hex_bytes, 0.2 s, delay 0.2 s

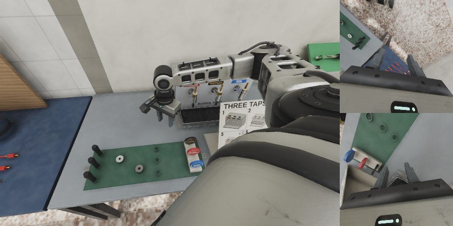R -18 436 359, 0 100 0, -83 0 57, 44. L -432 184 -89, 0 100 0, -75 0 -66, 61. Base. Head -42 47. Camera 1343, 0 73 68, 100 0 0

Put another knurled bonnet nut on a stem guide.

9B39688DE7EB80E61D9A4800800800800800800723800800800800800
